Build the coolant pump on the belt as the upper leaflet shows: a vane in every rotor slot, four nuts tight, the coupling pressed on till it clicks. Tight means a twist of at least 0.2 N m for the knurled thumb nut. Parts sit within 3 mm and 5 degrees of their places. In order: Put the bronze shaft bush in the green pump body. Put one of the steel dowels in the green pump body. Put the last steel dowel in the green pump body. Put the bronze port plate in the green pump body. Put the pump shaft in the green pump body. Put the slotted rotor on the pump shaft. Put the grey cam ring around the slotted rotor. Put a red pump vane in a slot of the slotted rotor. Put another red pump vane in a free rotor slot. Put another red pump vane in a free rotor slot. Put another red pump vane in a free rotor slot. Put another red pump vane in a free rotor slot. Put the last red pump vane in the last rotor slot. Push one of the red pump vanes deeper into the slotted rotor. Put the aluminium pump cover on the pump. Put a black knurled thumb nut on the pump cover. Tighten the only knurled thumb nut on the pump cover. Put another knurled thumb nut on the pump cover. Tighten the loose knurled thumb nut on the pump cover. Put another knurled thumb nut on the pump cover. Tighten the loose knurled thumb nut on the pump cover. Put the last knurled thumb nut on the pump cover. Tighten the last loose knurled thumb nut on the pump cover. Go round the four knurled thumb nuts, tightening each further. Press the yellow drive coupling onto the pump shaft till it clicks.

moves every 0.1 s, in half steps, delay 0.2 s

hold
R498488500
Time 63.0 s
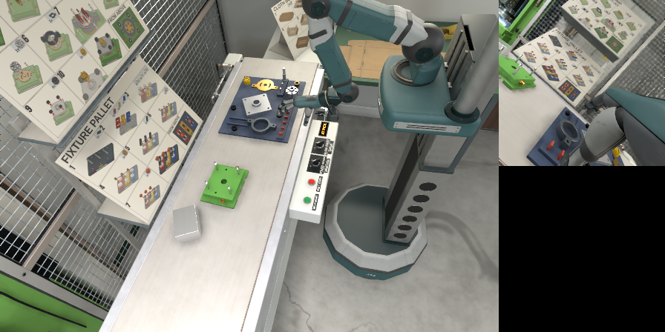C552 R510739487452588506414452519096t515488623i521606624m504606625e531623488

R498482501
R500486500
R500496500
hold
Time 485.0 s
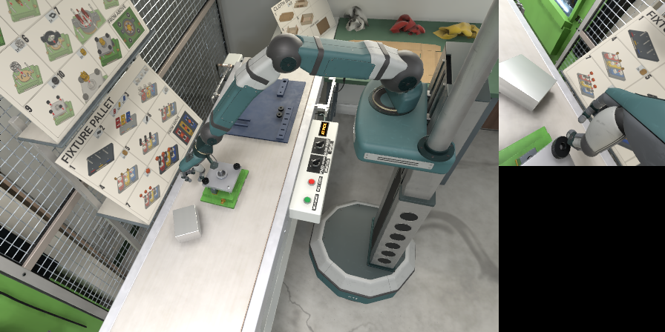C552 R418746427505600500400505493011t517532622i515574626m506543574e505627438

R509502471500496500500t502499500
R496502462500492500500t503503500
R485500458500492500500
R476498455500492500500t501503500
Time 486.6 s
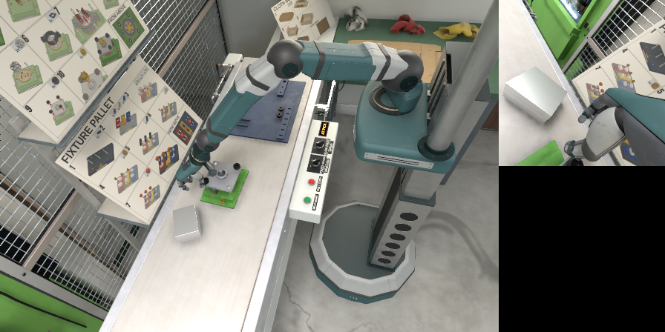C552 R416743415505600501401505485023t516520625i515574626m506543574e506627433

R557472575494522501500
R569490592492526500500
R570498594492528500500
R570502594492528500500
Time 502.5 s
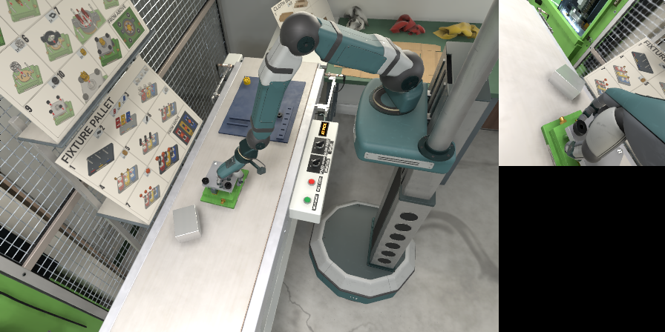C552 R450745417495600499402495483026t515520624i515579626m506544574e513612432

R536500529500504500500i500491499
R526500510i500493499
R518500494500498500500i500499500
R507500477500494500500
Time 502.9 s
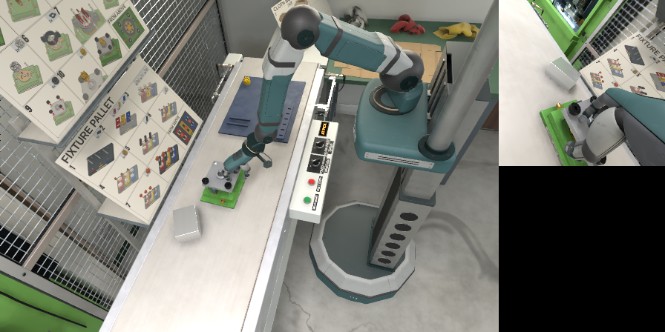C552 R457745423494600499401494486023t515520624i515572625m506544574e514611435

R498500467500492500500i500502500
R487500458500492498500i500501500
R476500455500492500500i500503501
R466502459500494500500i500507502
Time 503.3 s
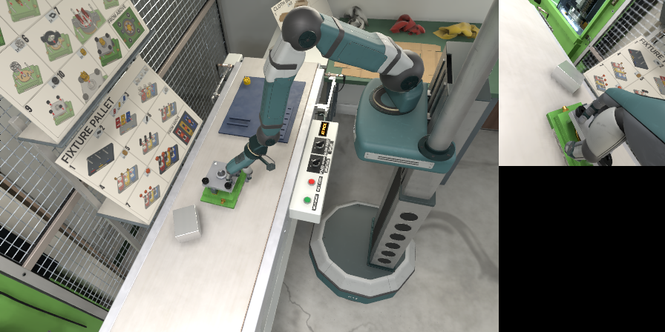C552 R457745418495600499402495482022t515520624i515569624m507544574e515611432

R464502471500496500500i499512502
R470502489i499512501
R482500506500502500500i500502500
R495498523500506500500i500498500
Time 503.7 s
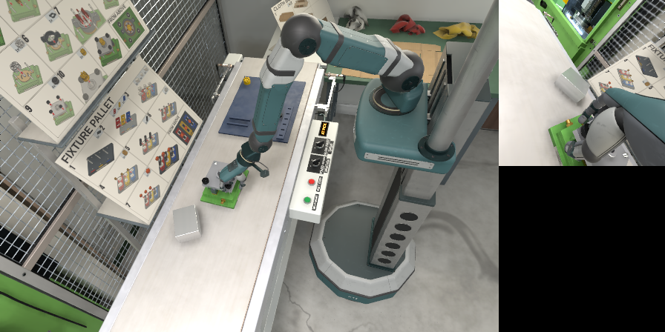C552 R451746411495600499402495479025t515520624i515576626m506544574e514613429

R504498536500508502500
R513500542500508502500
R524502545500508500500
R532502538500506498500i500493499
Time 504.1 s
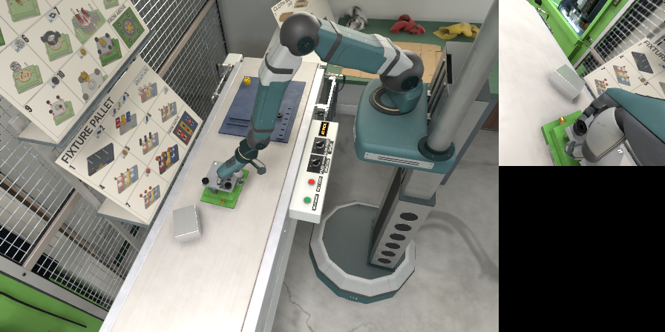C552 R450745416494600499402494482026t515520624i515577626m506544574e513613431

R534500529500504498500i501491499
R521500515i501493499
Ri500499500
R500500502500500500500i500501500
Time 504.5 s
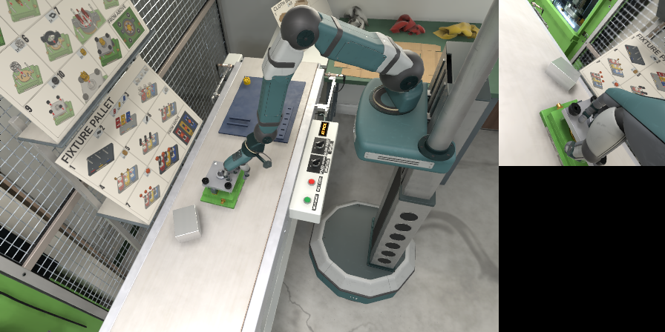C552 R456745423495600499401495486023t515520624i515572625m506544574e514611434

R500500502i500502500
hold
hold
hold
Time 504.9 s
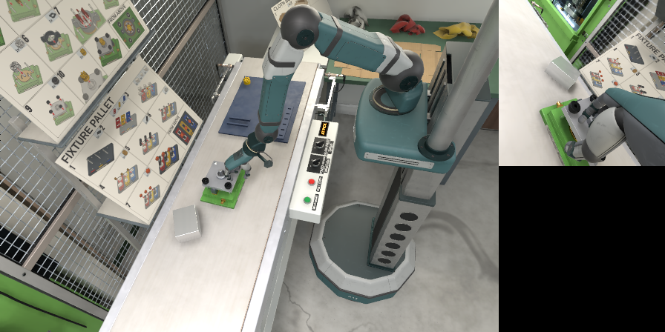C552 R456746423495600499401495487023t515520624i515573625m506544574e514611435

R507500496
R513500489500498500500
R508498475500494500500
R496498464500492500500
R485500458500492500500
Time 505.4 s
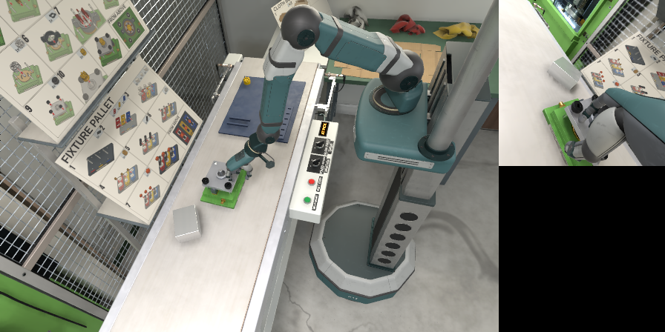C552 R458746421495600499401495485023t515520624i515573625m506544574e514611433

R476500455500492500500i500503501
R468502460500494500500i499508502
R464502469500496500500i499512502
R470502489i499511501
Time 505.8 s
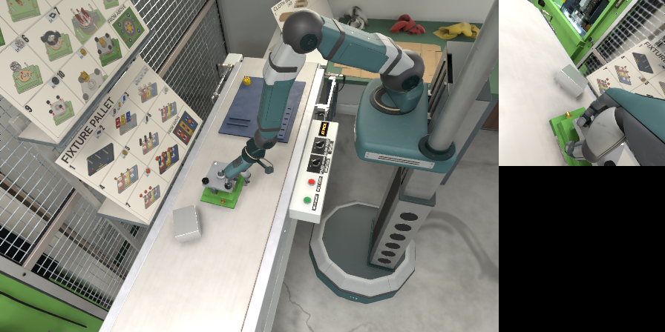C552 R454745413495600499402495479020t515520624i516566624m506544574e514612429

R482500508500502500500i500502500
R495498523500506502500i500498500
R504498534500508502500
R515500542500508500500
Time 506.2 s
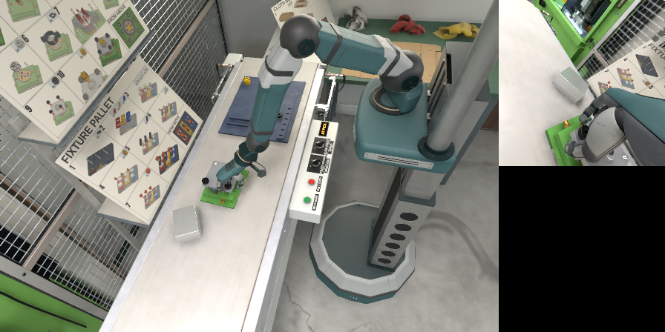C552 R450746413495600499402495480024t515520624i515575625m506544574e513613430

R524502545500508498500
R532502540500506500500i500493499
R534502529500504500500i501490499
R526500510i501493499
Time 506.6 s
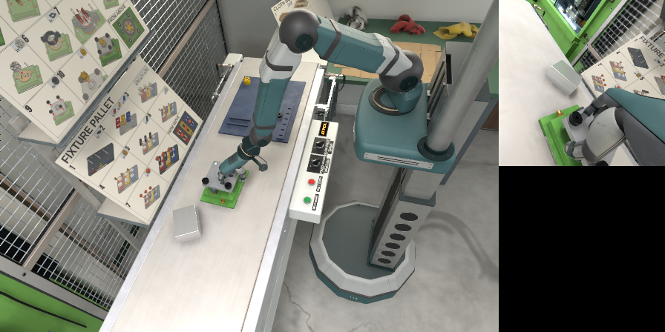C552 R453746420495600499401495485027t515520624i514580626m506544574e513612433

R518500494500498498500i500499500
R507500477500494500500i500502500
R498500467500492500500
R487500460500492500500
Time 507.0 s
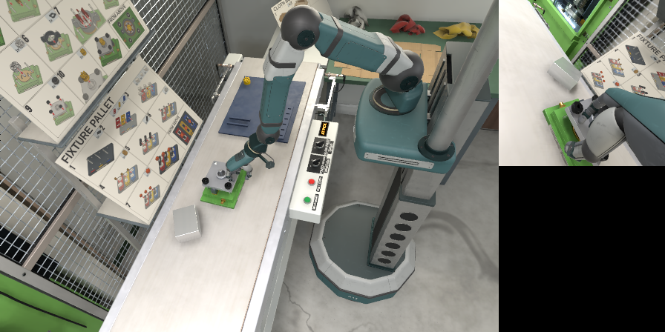C552 R458746422495600499401495485023t515520624i515572625m506544574e514611434

R476500455500492500500i500503501
R466502459500492500500i500507502
R464502469i499512502
R472502489i499512502
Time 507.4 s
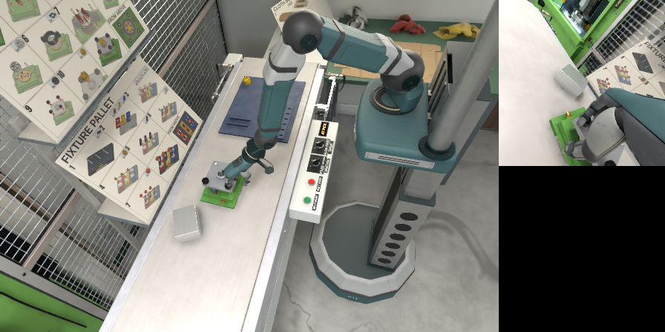C552 R454746413495600499402495479020t515520624i516566624m506544574e514612429

R482498508500502500500i499502500
R495498523500506500500i500498500
R502500533500508500500
R513500542500508500500
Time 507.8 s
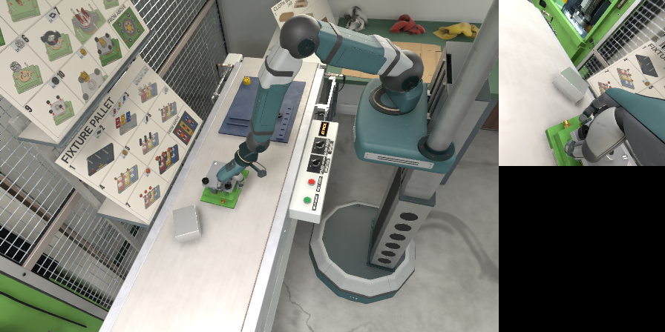C552 R450746413495600499402495480025t515520624i515576626m506544574e513613430

R524500545500508500500
R534500541500506500500i500493499
R534502529500504500500i500490499
R526500510i500493499
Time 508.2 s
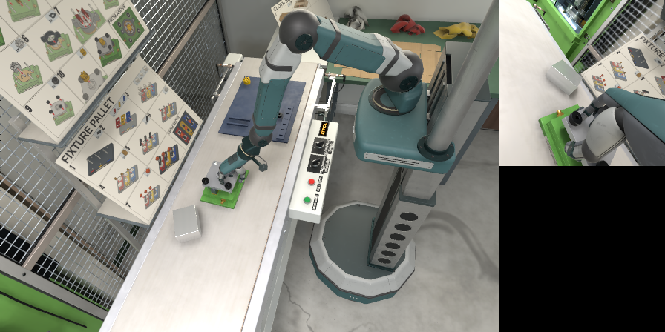C552 R454746421495600499401495485026t515520624i515577626m506544574e514612434

R518500494500498500500i500499500
R507500477500494500500i500502500
R498500467500492500500
R487500458500492500500
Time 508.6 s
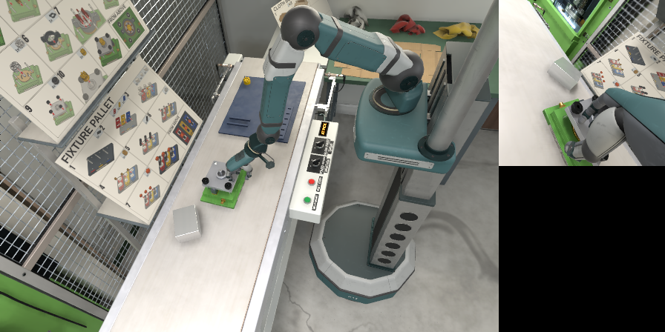C552 R458746422494600499401494485023t515520624i515572625m506544574e514611434

R476500455500492500500
R466502459500494500500i500507501
R464502469500496500500i499512502
R470500489i499513502
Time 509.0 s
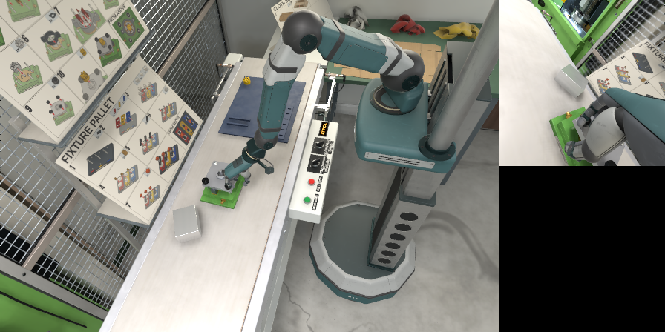C552 R454746413495600499402494479020t515520624i516566624m507544574e514612429

R482498508500502500500i500502500
R495498523500506500500i500498500
R504500534500508500500
R513500542500508500500
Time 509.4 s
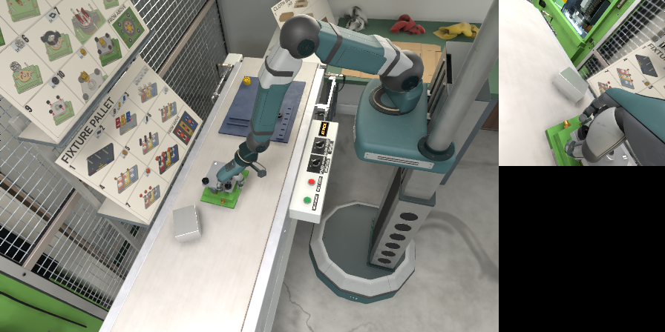C552 R450746413495600499402495480025t515520624i515576625m506544574e513614429

R524500545500508500500i500497500
R532500540500506500500i500493499
R534502529500504500500i501490499
R528500511
